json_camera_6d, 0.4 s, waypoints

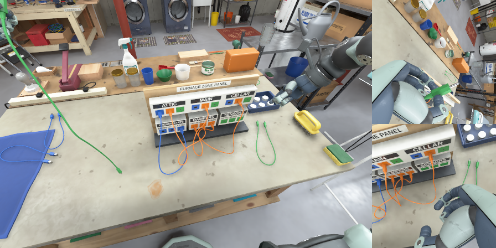R 269 -66 492, -76 61 23, 28 -1 96, 20, tips 14 17 91, 14 62 92, 5 37 62, -8 34 55. L -301 -194 265, 91 -37 21, 22 -1 -98, 3, tips 14 -28 90, 15 -49 92, 5 -38 53, -8 -36 47. Base. Head -8 49. Camera 677, 0 -66 -75
{"right": {"position": [0.269, -0.066, 0.492], "rotation": [-0.583, -0.796, 0.164, 0.279, -0.006, 0.960], "gripper": 0.020, "thumb": [0.014, 0.017, 0.091], "index": [0.014, 0.062, 0.092], "middle": [0.005, 0.037, 0.062], "ring": [-0.008, 0.034, 0.055]}, "left": {"position": [-0.301, -0.194, 0.265], "rotation": [-0.366, -0.928, -0.069, 0.216, -0.013, -0.976], "gripper": 0.003, "thumb": [0.014, -0.028, 0.090], "index": [0.015, -0.049, 0.092], "middle": [0.005, -0.038, 0.053], "ring": [-0.008, -0.036, 0.047]}, "base": [0.000, 0.000, 0.000], "head": [-0.147, 0.849]}

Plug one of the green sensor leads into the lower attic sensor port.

{"right": {"position": [0.267, -0.067, 0.491], "rotation": [-0.579, -0.799, 0.165, 0.279, -0.004, 0.960], "gripper": 0.020, "thumb": [0.014, 0.017, 0.090], "index": [0.013, 0.062, 0.092], "middle": [0.005, 0.037, 0.062], "ring": [-0.009, 0.034, 0.056]}, "left": {"position": [-0.304, -0.194, 0.265], "rotation": [-0.366, -0.928, -0.067, 0.217, -0.015, -0.976], "gripper": 0.000, "thumb": [0.015, -0.032, 0.088], "index": [0.016, -0.044, 0.089], "middle": [0.005, -0.038, 0.053], "ring": [-0.008, -0.036, 0.047]}, "base": [0.000, -0.007, 0.002], "head": [-0.143, 0.849]}
